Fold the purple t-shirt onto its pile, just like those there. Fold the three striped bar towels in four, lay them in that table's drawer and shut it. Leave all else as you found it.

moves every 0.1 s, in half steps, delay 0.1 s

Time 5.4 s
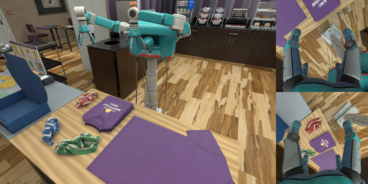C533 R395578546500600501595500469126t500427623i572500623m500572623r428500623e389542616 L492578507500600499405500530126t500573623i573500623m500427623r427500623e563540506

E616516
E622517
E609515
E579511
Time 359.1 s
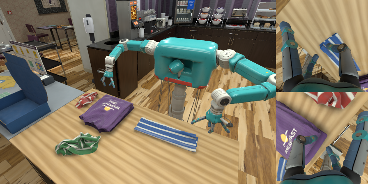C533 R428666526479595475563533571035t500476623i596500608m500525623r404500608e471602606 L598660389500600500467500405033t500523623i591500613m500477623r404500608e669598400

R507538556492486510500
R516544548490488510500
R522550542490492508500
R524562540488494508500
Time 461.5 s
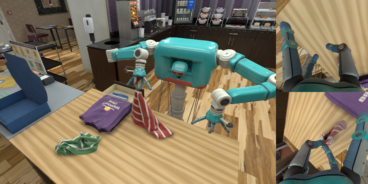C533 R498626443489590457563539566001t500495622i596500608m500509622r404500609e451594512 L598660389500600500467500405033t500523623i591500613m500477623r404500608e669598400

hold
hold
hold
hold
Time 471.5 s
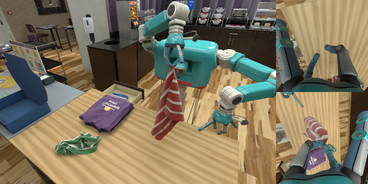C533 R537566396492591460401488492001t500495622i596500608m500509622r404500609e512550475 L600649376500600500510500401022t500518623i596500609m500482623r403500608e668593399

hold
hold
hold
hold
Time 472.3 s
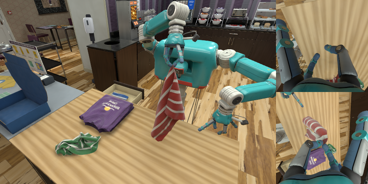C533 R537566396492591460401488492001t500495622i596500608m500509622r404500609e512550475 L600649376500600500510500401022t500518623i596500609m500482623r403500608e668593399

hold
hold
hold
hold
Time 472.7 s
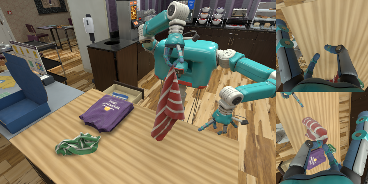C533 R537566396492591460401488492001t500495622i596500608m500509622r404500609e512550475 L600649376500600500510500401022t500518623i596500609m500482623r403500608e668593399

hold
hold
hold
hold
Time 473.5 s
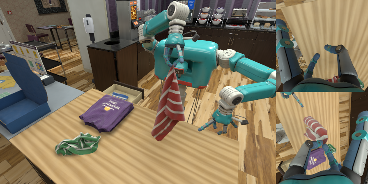C533 R537566396492591460401488492001t500495622i596500608m500509622r404500609e512550475 L600649376500600500510500401022t500518623i596500609m500482623r403500608e668593399

hold
hold
hold
hold
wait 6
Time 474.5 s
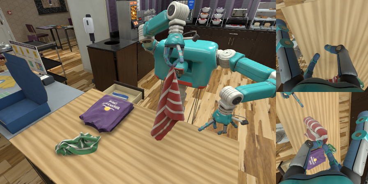C533 R537566396492591460401488492001t500495622i596500608m500509622r404500609e512550475 L600649376500600500510500401022t500518623i596500609m500482623r403500608e668593399

hold
hold
hold
hold
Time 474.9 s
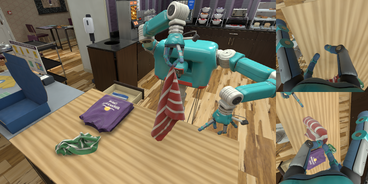C533 R537566396492591460401488492001t500495622i596500608m500509622r404500609e512550475 L600649376500600500510500401022t500518623i596500609m500482623r403500608e668593399

hold
R503510505
R505524509
R507534512
R513538513499500498500
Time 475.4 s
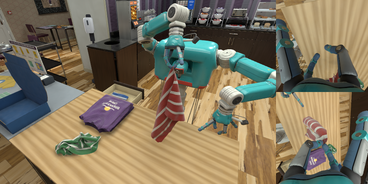C533 R537570397492591460401488492001t500495622i596500608m500509622r404500609e507552475 L600649376500600500510500401022t500518623i596500609m500482623r403500608e668593399

R519540517
R522538517
R527536519
R530532519e491522493
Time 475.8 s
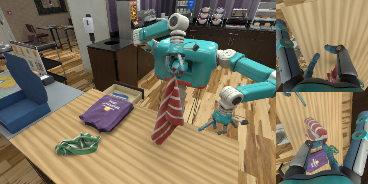C533 R541580400493591460401488492001t500495622i596500608m500509622r404500609e502556474 L600649376500600500510500401022t500518623i596500609m500482623r403500608e668593399

R533532520
R534530522
R535530524
R535528524
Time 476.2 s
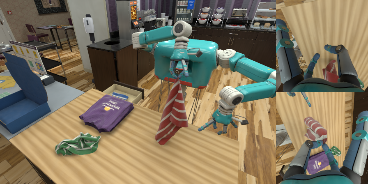C533 R548587405493591460401489492001t500495622i596500608m500509622r404500609e502560473 L600649376500600500510500401022t500518623i596500609m500482623r403500608e668593399

R537526523
R535524524
R532522523
R529518522
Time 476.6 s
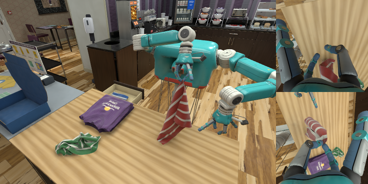C533 R556593409493591460401488492001t500495622i596500608m500509622r404500609e503562472 L600649376500600500510500401022t500518623i596500609m500482623r403500608e668593399

R525512518
R519508512
R509504507
hold
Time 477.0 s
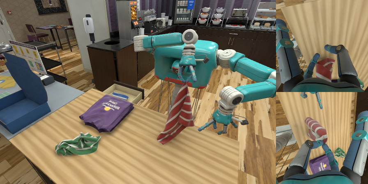C533 R560597412493591460401489492001t500495622i596500608m500509622r404500609e504563471 L600649376500600500510500401022t500518623i596500609m500482623r403500608e668593399

hold
R501496502
hold
E500510
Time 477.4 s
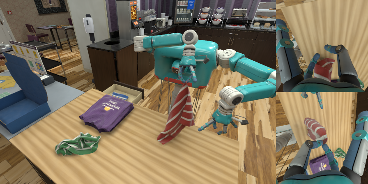C533 R560597412493591460401489492001t500495622i596500608m500509622r404500609e504563471 L600649376500600500510500401022t500518623i596500609m500482623r403500608e668593399

E500532
E500554
E500560
E500545
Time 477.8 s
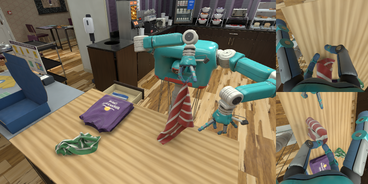C533 R560597412493591460401489492001t500495622i596500608m500509622r404500609e504563471 L600649376500600500510500401022t500518623i596500609m500482623r403500608e668593399

hold
hold
hold
hold
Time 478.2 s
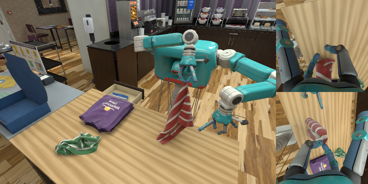C533 R560597412493591460401489492001t500495622i596500608m500509622r404500609e504563471 L600649376500600500510500401022t500518623i596500609m500482623r403500608e668593399

hold
hold
hold
hold
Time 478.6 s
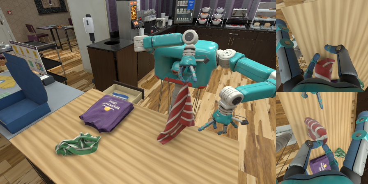C533 R560597412493591460401489492001t500495622i596500608m500509622r404500609e504563471 L600649376500600500510500401022t500518623i596500609m500482623r403500608e668593399

hold
hold
hold
hold
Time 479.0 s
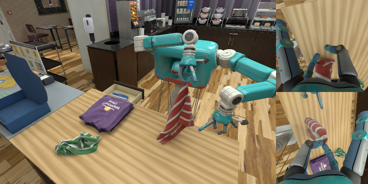C533 R560597412493591460401489492001t500495622i596500608m500509622r404500609e504563471 L600649376500600500510500401022t500518623i596500609m500482623r403500608e668593399

hold
hold
hold
hold
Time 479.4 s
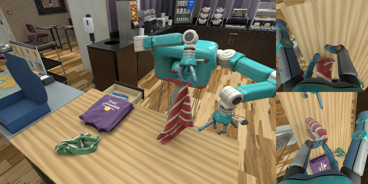C533 R560597412493591460401489492001t500495622i596500608m500509622r404500609e504563471 L600649376500600500510500401022t500518623i596500609m500482623r403500608e668593399

hold
hold
hold
hold
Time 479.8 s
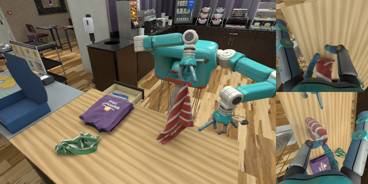C533 R560597412493591460401489492001t500495622i596500608m500509622r404500609e504563471 L600649376500600500510500401022t500518623i596500609m500482623r403500608e668593399

hold
hold
hold
hold
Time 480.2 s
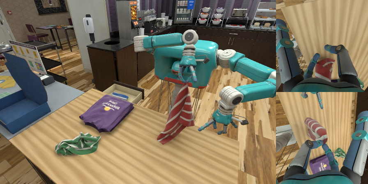C533 R560597412493591460401489492001t500495622i596500608m500509622r404500609e504563471 L600649376500600500510500401022t500518623i596500609m500482623r403500608e668593399

hold
R494504497
R485514490
R476522484499500503500
R472526480
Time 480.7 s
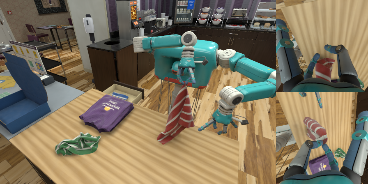C533 R557600410492591460401488492001t500495622i596500608m500509622r404500609e503565471 L600649376500600500510500401022t500518623i596500609m500482623r403500608e668593399

R471528478
R470530481
R470530481
R472530480
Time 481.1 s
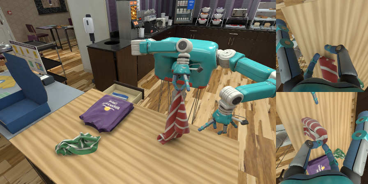C533 R551607405492591460401488492001t500495622i596500608m500509622r404500609e499569471 L600649376500600500510500401022t500518623i596500609m500482623r403500608e668593399

R472530480
R470530481
R470530481
R470530481
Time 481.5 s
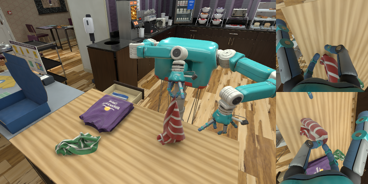C533 R544614401492591460401488492001t500495622i596500608m500509622r404500609e496574471 L600649376500600500510500401022t500518623i596500609m500482623r403500608e668593399

R470530481
R472528480
R470528481
R470530481
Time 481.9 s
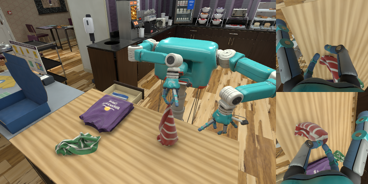C533 R537621396492591460401488492001t500495622i596500608m500509622r404500609e494578471 L600649376500600500510500401022t500518623i596500609m500482623r403500608e668593399

R470530481
R470530481
R470528481
R470528481
